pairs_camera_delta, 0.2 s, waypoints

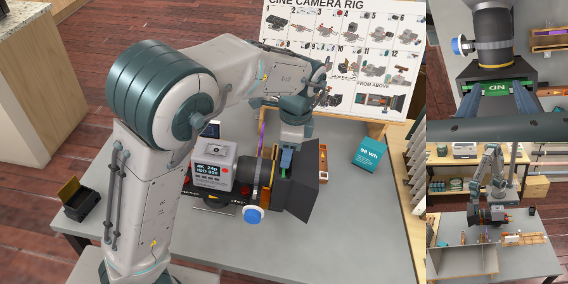R 178 31 749, 2 71 70, 24 -69 69, 48. Base. Camera 795, -2 -71 -71

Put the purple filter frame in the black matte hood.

position x=-1 y=-42 z=-14 rotation rx=+0.1 ry=+0.0 rz=+0.0 grip=+3 | base forward=+0 left=+0 turn_left=+0.0
